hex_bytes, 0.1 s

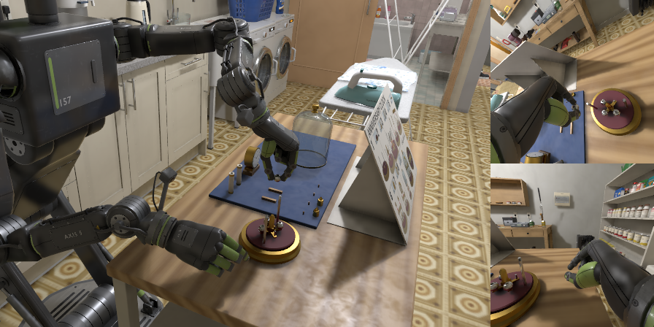R 21 519 592, 73 64 22, 60 -46 -66, 0, tips 15 37 124, 16 57 126, 6 44 75, -10 40 66, -21 39 59. L 101 447 785, 0 100 0, -100 0 -1, 4, tips 15 -33 125, 16 -60 125, 6 -45 63, -10 -42 56, -22 -42 51. Base. Camera 596, 3 47 88, 100 -6 0

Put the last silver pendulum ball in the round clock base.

7FC8017FD800800800FF080080080080080080080080080080080080080080080090C80B83D801801829FFF800800800800800800800800800800800800800800800800800800
